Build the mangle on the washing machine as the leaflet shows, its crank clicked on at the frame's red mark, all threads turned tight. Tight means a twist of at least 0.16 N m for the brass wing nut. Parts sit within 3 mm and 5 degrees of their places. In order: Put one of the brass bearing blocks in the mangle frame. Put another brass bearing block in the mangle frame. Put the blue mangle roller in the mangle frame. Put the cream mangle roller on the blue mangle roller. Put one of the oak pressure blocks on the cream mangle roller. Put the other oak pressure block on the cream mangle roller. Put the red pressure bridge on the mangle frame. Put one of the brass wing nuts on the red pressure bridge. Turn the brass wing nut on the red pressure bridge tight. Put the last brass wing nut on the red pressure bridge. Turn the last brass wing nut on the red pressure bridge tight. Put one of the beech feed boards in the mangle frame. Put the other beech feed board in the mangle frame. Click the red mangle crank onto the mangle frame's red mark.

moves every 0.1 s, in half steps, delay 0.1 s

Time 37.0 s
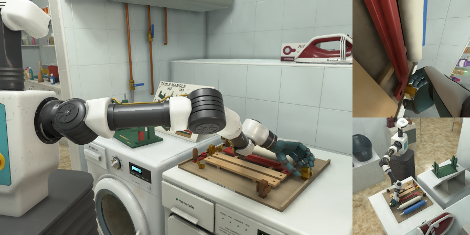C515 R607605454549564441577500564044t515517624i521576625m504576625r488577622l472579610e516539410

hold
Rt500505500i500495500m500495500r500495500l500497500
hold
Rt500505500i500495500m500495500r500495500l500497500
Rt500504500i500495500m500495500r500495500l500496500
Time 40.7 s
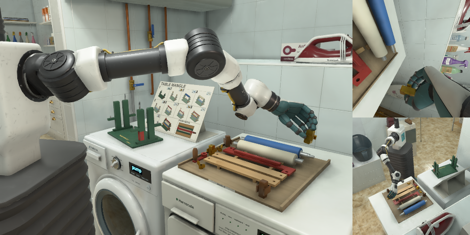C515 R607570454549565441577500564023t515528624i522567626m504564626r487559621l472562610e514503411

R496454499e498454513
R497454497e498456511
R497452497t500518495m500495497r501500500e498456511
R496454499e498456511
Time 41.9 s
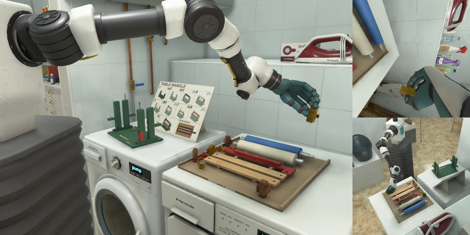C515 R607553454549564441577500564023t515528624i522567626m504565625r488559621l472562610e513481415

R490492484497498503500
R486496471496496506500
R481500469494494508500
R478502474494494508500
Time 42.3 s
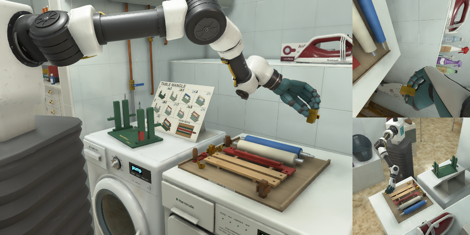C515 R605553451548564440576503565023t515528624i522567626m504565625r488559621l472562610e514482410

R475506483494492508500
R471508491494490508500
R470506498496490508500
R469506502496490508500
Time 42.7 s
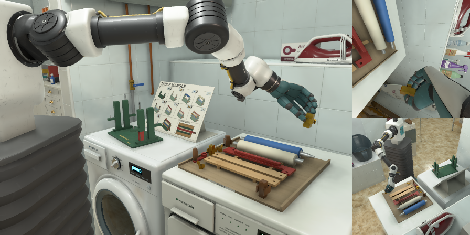C515 R601556448548565441571511570023t515528624i522567626m504565625r488559621l472562610e515487400

R467506507496488508500
R465506514498486507500
R463504521500486506500
R462502524500484506500
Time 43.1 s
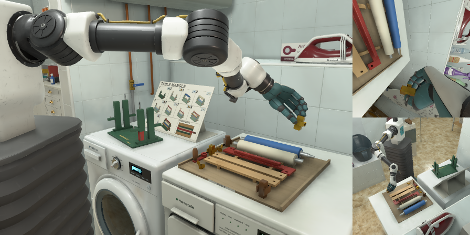C515 R595558450549567444564515575023t515528624i522567626m504565625r488559621l472562610e514495394

R460498531500484506500e492560482
R458496538502482506500e497530497
R457492542501482504500e499506498
R456486545503482501500e497516499
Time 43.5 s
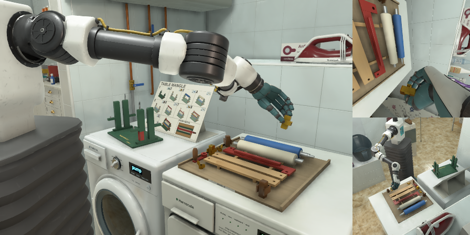C515 R587559459553569452552518583023t515528624i522567626m504565625r488559621l472562610e513505391

R455484547504480501500e496542501
R456478549504480501500e489556506
R454472552504480499500t502517494i498486495e487560513
R454470556506480498500
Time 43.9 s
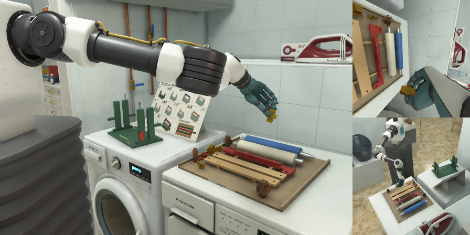C515 R579556468558571460541516590023t515528624i522567626m504565625r488559621l472562610e512512391

R454462558507480496500
R452456559506480494500
R450452557506480494500
R451446559506480494500
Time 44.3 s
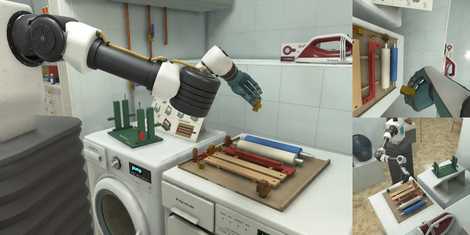C515 R568548483566570475526510596023t515528623i520566625m504564625r488559621l472562610e509523396

R452440557508480493500
R449436555509480490500
R448430552509480489500
R451430549509482489500
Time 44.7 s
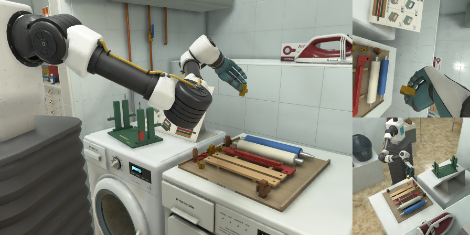C515 R558536496573567489511503599023t516528623i520566625m504564625r488559621l472562610e505532405

R470452529506490494500
hold
R497496499t500517496i500486496m500495499r499500500
hold
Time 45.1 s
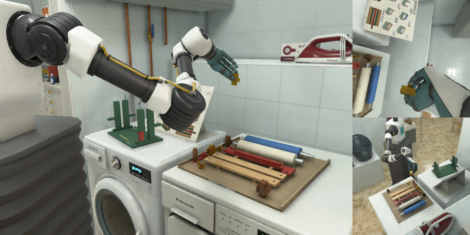C515 R553528501576565496505500600023t516528623i520566625m504564625r488559621l472562610e502536413

hold
hold
R496496501
R497496503
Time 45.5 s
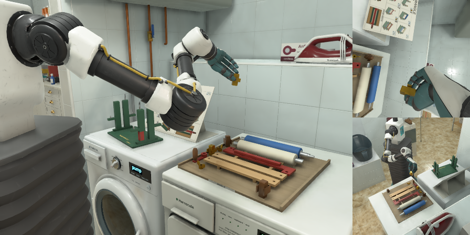C515 R554529501576565496505500600023t515527624i521566625m504564625r487559621l472562610e502536413

hold
hold
hold
B501501503
R496496499 B502504511
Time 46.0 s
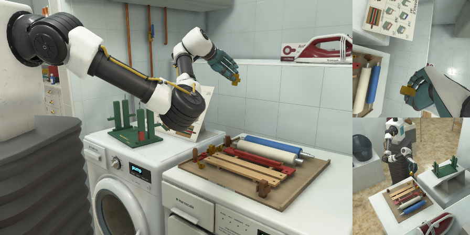C515 R554529501576565496505500600023t515527624i521566625m504564625r487559621l472562610e502537414

B505508523
R493494504499500498500 B508513536
B510517547
B512521557
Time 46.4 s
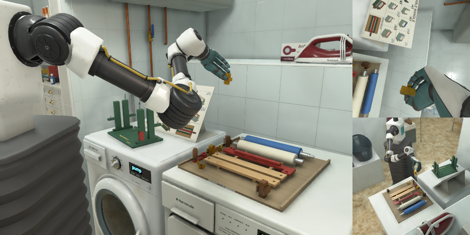C515 R545529513576565501499499600023t515527624i521566625m504564625r487559621l472562610e499537424

B514524565
B514526570
Rt501518495r500499500 B515528575
R498496496 B516528577
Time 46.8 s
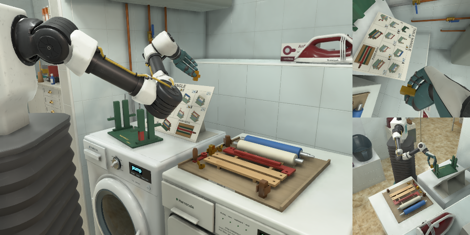C515 R519529545575564513483500598023t515527624i521566625m504564625r487559621l472562610e485537452

B516528577
B515528575
B514526570
B513523563
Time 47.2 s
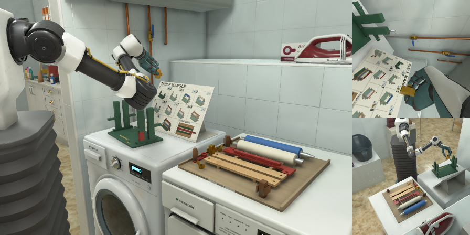C515 R468529585569564532458500591023t515527624i521566625m504564625r487559621l472562610e463537483

B511520555
B509516545
B507512535
B505508522
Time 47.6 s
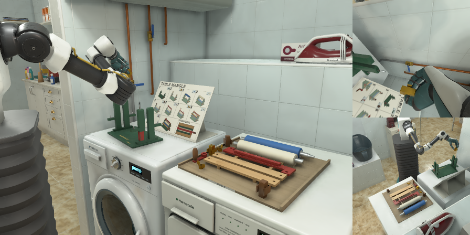C515 R429529602563564544443500582023t515527624i521566625m504564625r487559621l472562610e443537501

B502504510
hold
hold
hold
